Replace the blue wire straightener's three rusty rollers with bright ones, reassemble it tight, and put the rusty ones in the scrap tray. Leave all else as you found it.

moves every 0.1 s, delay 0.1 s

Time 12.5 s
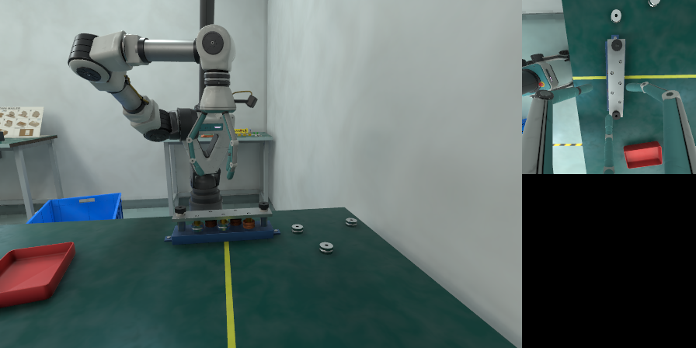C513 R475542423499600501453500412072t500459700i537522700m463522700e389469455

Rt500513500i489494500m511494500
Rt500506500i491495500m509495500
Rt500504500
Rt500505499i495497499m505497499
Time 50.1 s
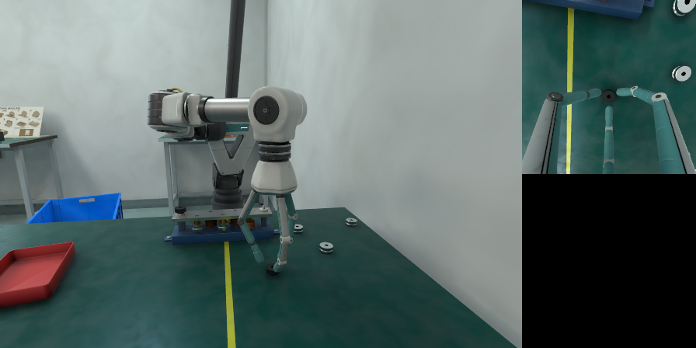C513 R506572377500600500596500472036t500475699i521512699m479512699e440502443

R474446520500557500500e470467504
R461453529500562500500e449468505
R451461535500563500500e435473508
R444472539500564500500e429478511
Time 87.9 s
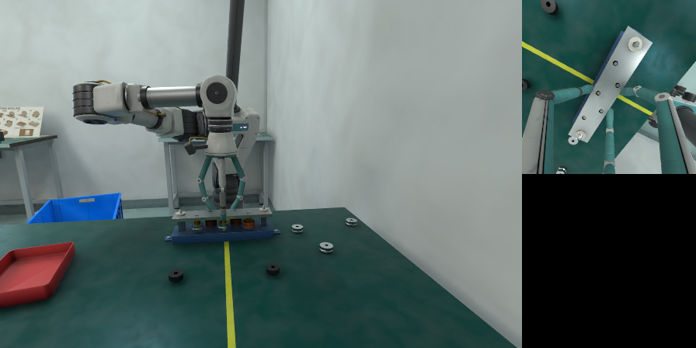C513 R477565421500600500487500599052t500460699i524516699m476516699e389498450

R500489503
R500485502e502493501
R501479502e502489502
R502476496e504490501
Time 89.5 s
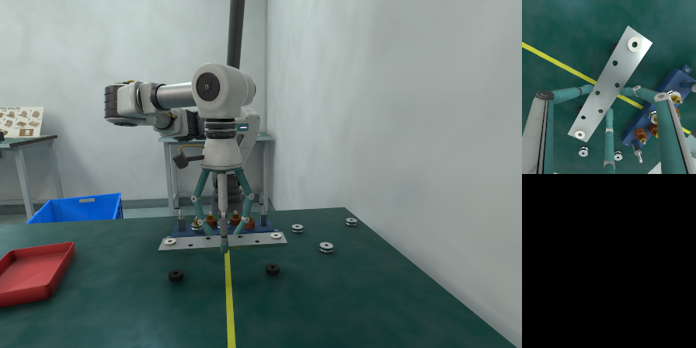C513 R482566380500600501488499599052t500459699i524515699m476515699e413499443

R501528492
R500517498t500508499i500495499m501495499
R500507502t500501500i500500501m500500501
Rt500499500i501500500m499500500
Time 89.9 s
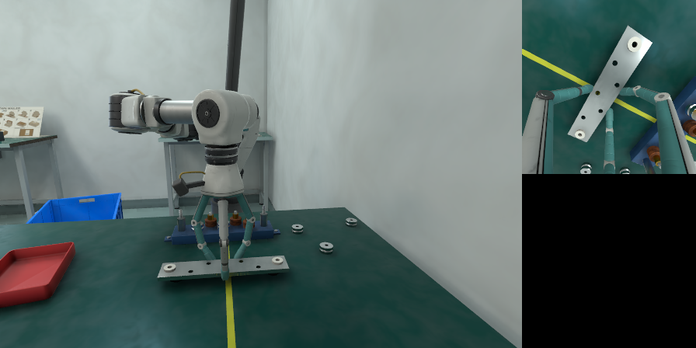C513 R483576377500600500488500599053t500459699i524515699m476515699e416504442

Rt500499500i502501500m498500500
Rt500498500m497500500
Rt500498500i503501500m497501500
R500499501t500493500i510505500m488506500
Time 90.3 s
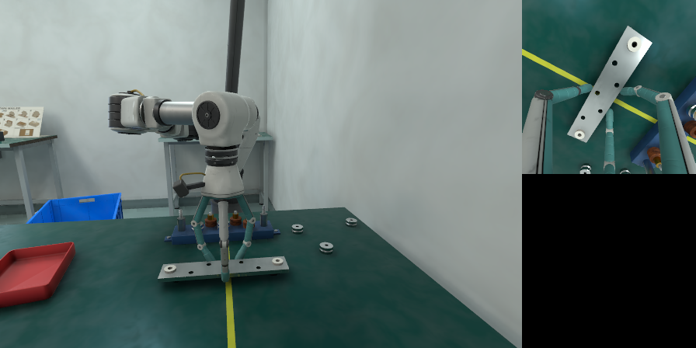C513 R483576377500600500488500599057t500456700i526517699m474516700e415504442

Rt500494500i511505500m488506500
Rt500498500i509504500m491504500
Rt500502500
Rt500504500
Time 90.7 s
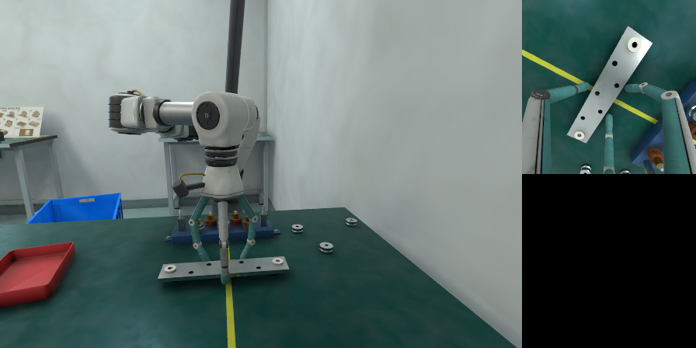C513 R482576377500600500488500599077t500451700i537522699m462522700e415505442

Rt500504500
Rt500503500
Rt500502500
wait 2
R501488502
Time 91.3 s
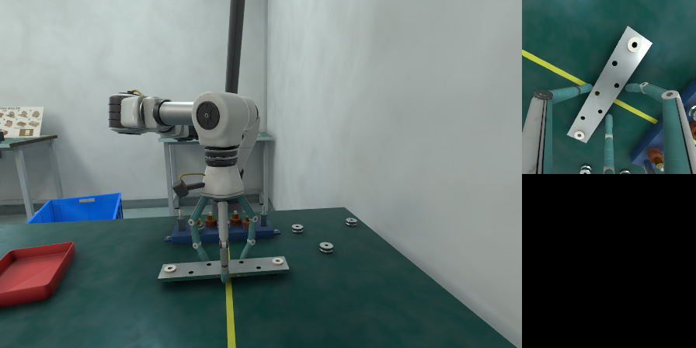C513 R482576377500600500488500599075t500456700i537522699m462522700e415505442

R501476502500501500500t500503500i498498500m502499500
R501461504500506500500t500508500i493496500m507496500
R502452508500513500500t500512500i490494500m510494500e506479504
R505452521500522500500t500512500i490494500m510494500e499476505
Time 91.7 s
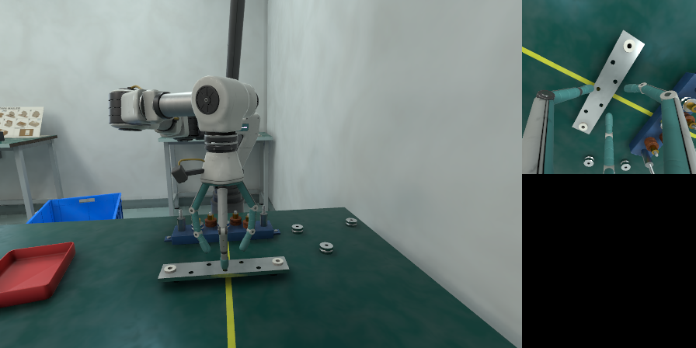C513 R483568377500600500491500600064t500462700i533519699m466519700e416502442

R509457536500529500500t500506500i495497500m505497500e491475507
R513468551500533501500t500505499i494497499m507496499
R515477559500535500500t500502500i498499500m502499500
R517485564500535500500
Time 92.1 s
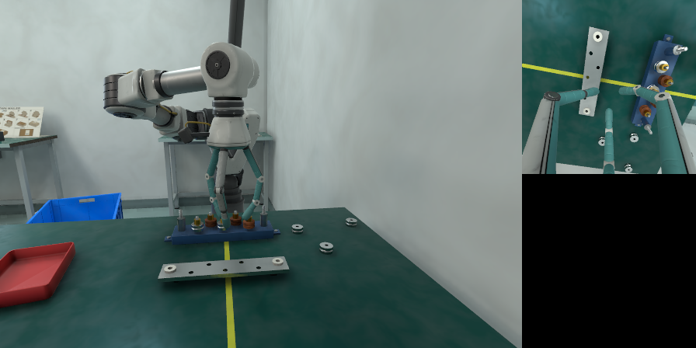C513 R486554389500600499525501597043t500472699i524514699m476514699e413493444

R516490565501536500500t500505499i494497499m506497499e487488506
R515495560501536500500t500502500i499499500m502499500e491487506
R513500552501535500500t500503499i497498499m503498499e494489505
R509512536501528500500t500499501i501500501m499501501
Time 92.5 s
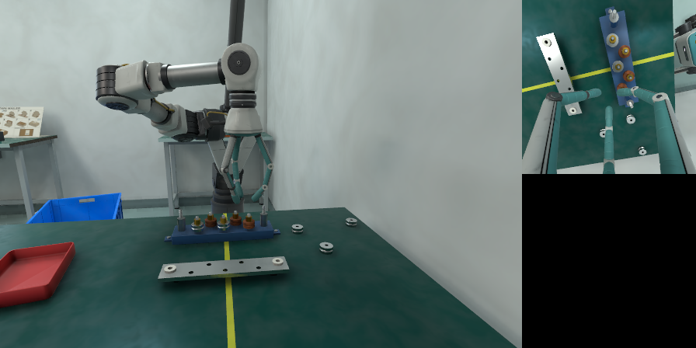C513 R491552411500600499563501578036t500475699i521512699m479512699e407488447

R506524521501520500500
R503538509501511500500
R501546503e499522493
R500542501e499520494
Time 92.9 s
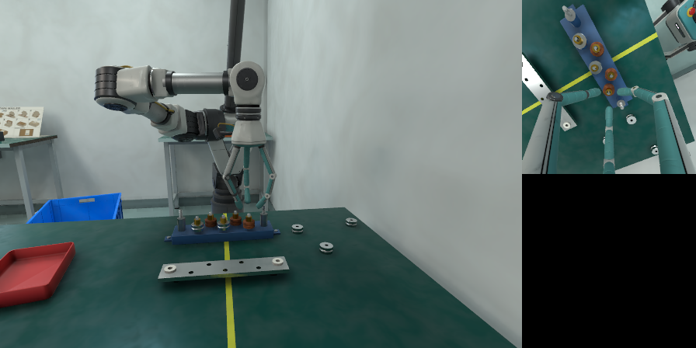C513 R493559418500600499578501562038t500475700i522512700m478513700e406488447

R500531501t500503500i497499500m503498500e499514496
R500516502t500506500i496498500m505497500
Ri496498500m505497500
Rt500506500i496497500m505497500
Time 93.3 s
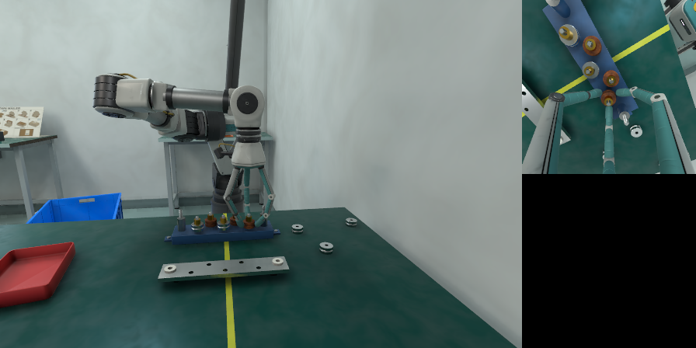C513 R493571418500600500579500561032t500478700i519511700m481511700e406493446

Rt500501500i496497500m501499500
Rt500502499i499499499m502499499
Rt500506498i494497498m507495497
Rt500510497i490495496m512493496
hold
Ri491494497
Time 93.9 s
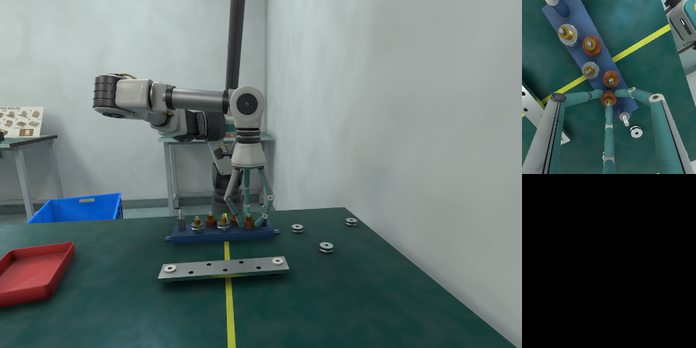C513 R493572418500600500579500561026t500481700i517510699m483510700e405493446

hold
hold
R501492501
R501484501
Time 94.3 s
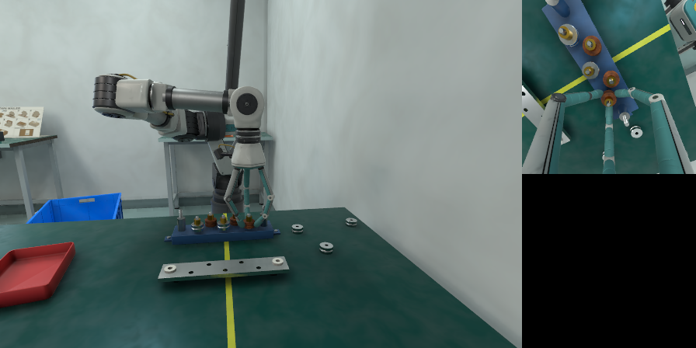C513 R493572418500600500579500561025t500481699i516509699m484510700e405493446

R501470501500501500500
R500460500500503500500
R499460492500508500500
R498469482500512500500t500510497i488494496m512491496e506488503
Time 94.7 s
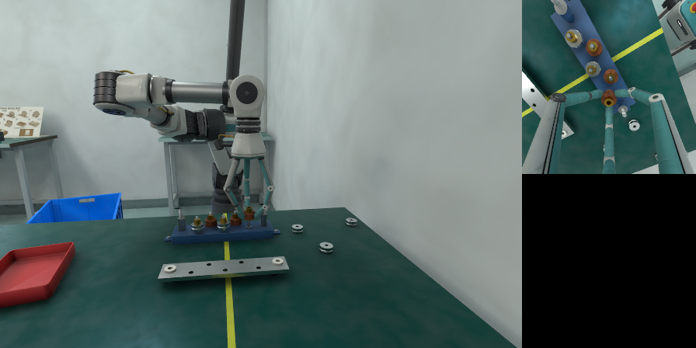C513 R493566418500600500579500561025t500481699i517509699m484510700e406490446

R496486468500516500500t500512497i487493496m513490495
R494502457500517500500t500512496i486492495m514490494
R494520456500517500500i487491495
R494534461499517501500m515491494
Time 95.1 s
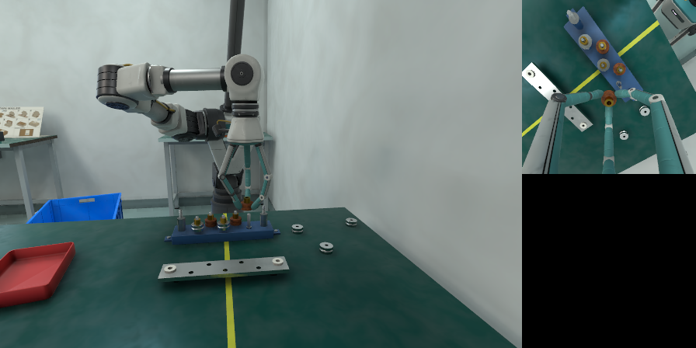C513 R492557408500600500589500546025t500482699i516510699m483509700e408488447

R496544474499517501500t500511497m515492495e508520493
R498547484499516500500
R499539494499511500500
R500528498499507500500t500508498i490493497m511493497
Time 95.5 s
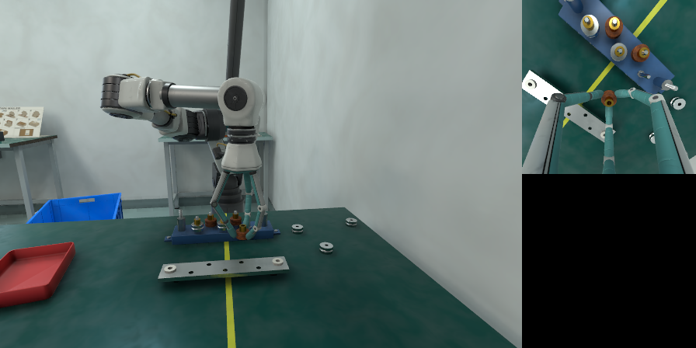C513 R490571397500600501596500528025t500482699i516510699m484510699e411494444

R500514501t500503499i497498499m504498499
Rt500499500i501500500m499500500
Rt500499500i501501500m499501500
Rt500499500i501501500m498501500
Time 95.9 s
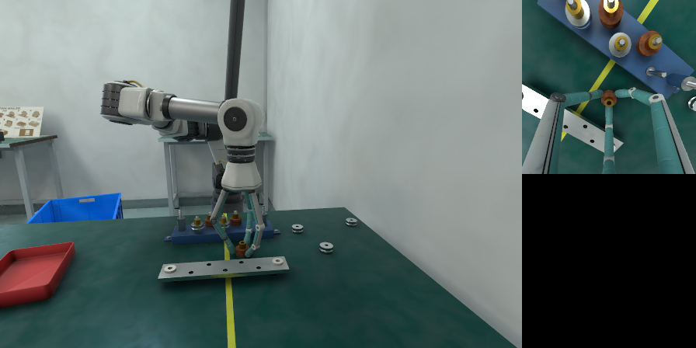C513 R490579396500600500598500522027t500480699i517510699m483510700e411498443

Rt500498500i502501500
Rt500497500m498501500
Rt500498500
Rt500499500i501500500
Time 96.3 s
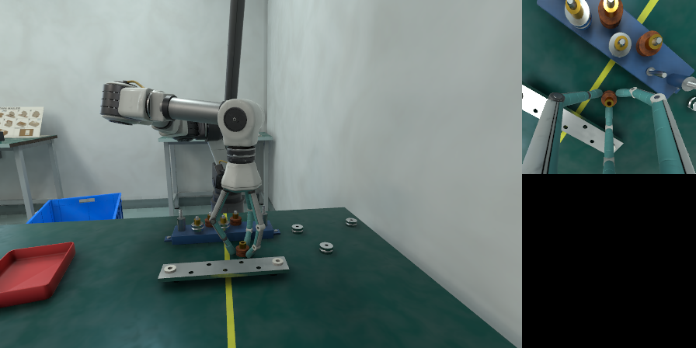C513 R490579396500600500598500522031t500478699i519512699m481511700e411498443

Ri501500500
Rt500499500
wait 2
R501488501
R501477501500499500500t500499500i502501500m498501499
R502463502500497500500
R504457505500495500500t500499500e505483504
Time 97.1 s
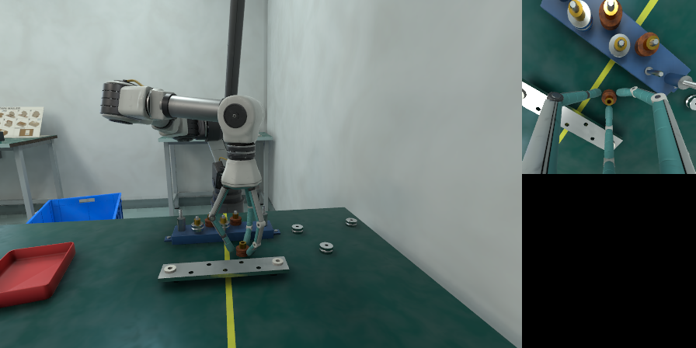C513 R490576396500600500598500522035t500476699i520512700m479512700e411497444

R515459513500491500500e512483503
R528466523500487500500e518484503
R541478533500485500500e526491500
R549487539500484500500e532492500
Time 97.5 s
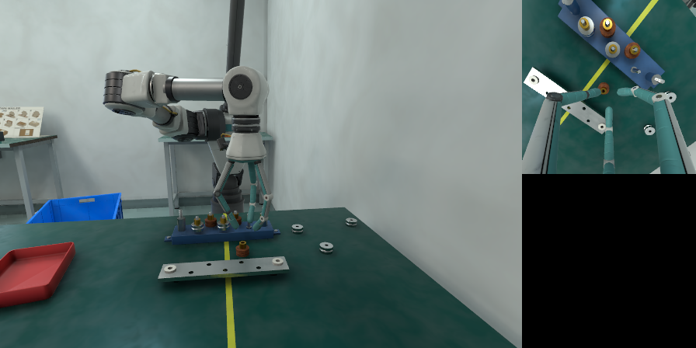C513 R494563399500600500595500531038t500475699i522513700m478513699e414491445

R552495543500484500500
R553502543500484500500
R551510542500484500500
R546518538500484500500e535509499
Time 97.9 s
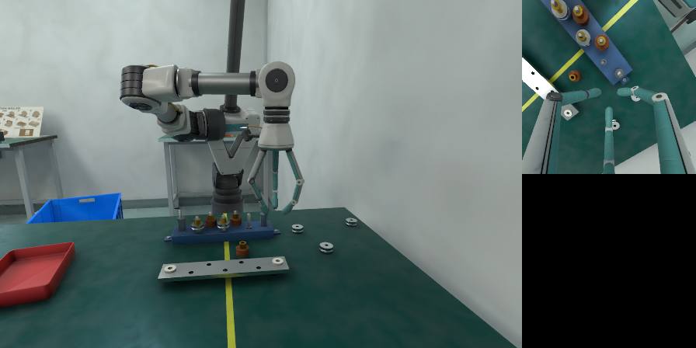C513 R512560413500600500587500549038t500475699i522513700m478513699e425488445

R534524528500484500500e526513498
R521525518500485499500e516514497
R509518508500490499500
R503509504
